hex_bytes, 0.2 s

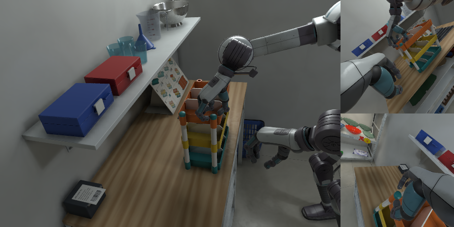R 97 583 820, 0 100 1, -93 1 -37, 23, tips 24 28 133, 28 87 136, 9 55 87. L 222 611 601, -23 97 11, 76 25 -61, 20, tips 22 -38 153, 34 -78 154, 9 -78 154. Base. Camera 883, -6 55 83, 99 12 0

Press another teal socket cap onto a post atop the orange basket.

8007FF786800800800D358008008007F87F48048007F8813800800800800800800D3A800800800800800800800800800800800800
